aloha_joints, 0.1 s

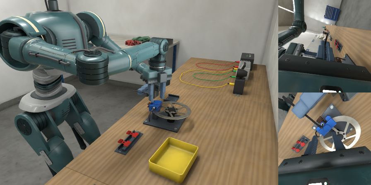R joints 83 12 -84 83 -98 94 114, 473 1 115, 0 0 -100, 68 73 0, 44. L joints 35 36 -51 88 -40 69 -2, 395 31 114, -29 -96 1, 0 -1 -100, 3. Torso joints 388. Base. Camera 658 -777 476, -29 87 -39, 95 32 0
[0.608, 0.634, -0.889, 1.540, -0.698, 1.212, -0.043, 0.03, 1.444, 0.211, -1.463, 1.456, -1.706, 1.640, 1.983, 0.40, 0.388, 0.000, 0.000, 0.000]

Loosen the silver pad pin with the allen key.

[0.606, 0.632, -0.890, 1.535, -0.700, 1.214, -0.046, 0.00, 1.444, 0.210, -1.463, 1.456, -1.706, 1.640, 1.983, 0.40, 0.388, 0.000, 0.000, 0.000]
